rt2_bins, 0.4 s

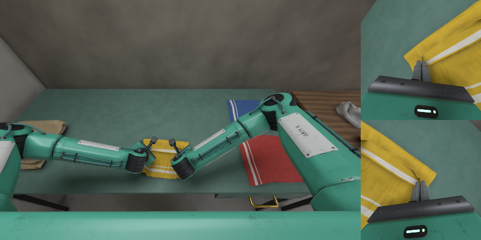R 482 -13 828, 68 0 -74, 48 -76 44, 3. L 503 167 825, 67 -2 -74, -57 -65 -50, 2. Base. Head 0 50. Camera 130 0 1505, 64 0 -77, 0 -100 0

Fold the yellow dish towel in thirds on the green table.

0 128 128 129 128 127 128 189 128 128 130 128 128 128 189 128 128 128 128 128
